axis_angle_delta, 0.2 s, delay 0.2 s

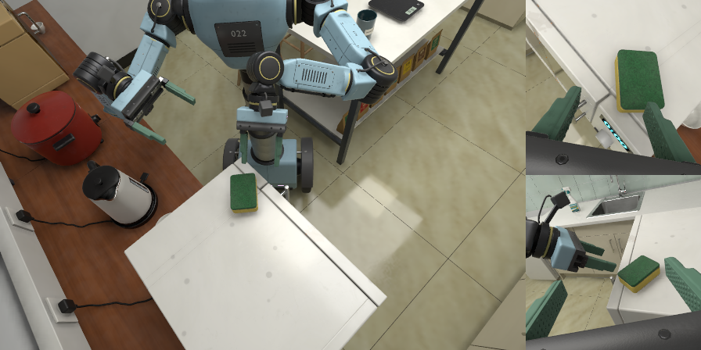R 492 -93 475, 41 87 -29, 90 -44 -3, 107. L 538 90 369, 69 -8 -72, -9 -100 3, 69. Camera 880 179 969, -44 -12 -89, -6 99 -11

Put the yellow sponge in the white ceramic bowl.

right position: 2.5 5.2 -3.2; rotation: -0.37 0.45 -0.82 25.2; gripper: 10.4
left position: -4.0 7.3 -3.8; rotation: -0.06 -0.36 -0.93 20.1; gripper: 5.0
